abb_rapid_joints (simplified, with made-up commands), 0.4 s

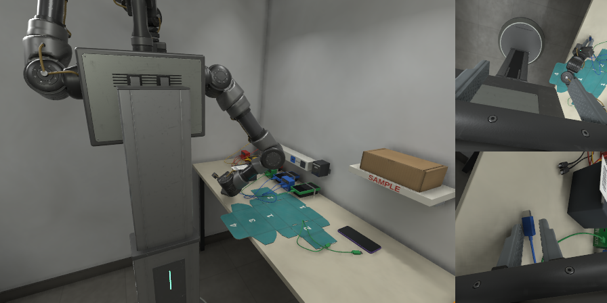R joints -24 39 -49 99 65 -34 -32, 268 -438 26, 66 -43 -61, 36 -53 77, 23. L joints 162 -3 -103 112 -31 57 -130, 260 -57 640, 0 0 -100, 0 -100 0, 110. Torso joints 913. Base. Camera -791 99 653, 85 -41 -32, -43 -90 3
T_ROB_R: MoveAbsJ [-24.5,38.5,-49.1,99.1,64.7,-33.6,-31.7], v10, fine, tool0;
T_ROB_R: g_MoveTo 23.1;
T_ROB_L: MoveAbsJ [162.3,-3.3,-103.3,112.2,-30.8,56.6,-130.2], v10, fine, tool0;
T_ROB_L: g_MoveTo 110.0;
Set_torso [913.5];
Set_base [0.0,0.0,0.0];

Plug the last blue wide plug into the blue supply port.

T_ROB_R: MoveAbsJ [-24.5,43.4,-49.7,103.9,59.4,-39.3,-25.9], v50, fine, tool0;
T_ROB_R: g_MoveTo 24.2;
T_ROB_L: MoveAbsJ [162.4,-3.3,-103.2,112.1,-30.8,56.7,-130.2], v10, fine, tool0;
Set_torso [912.5];
Set_base [-0.1,0.0,0.0];
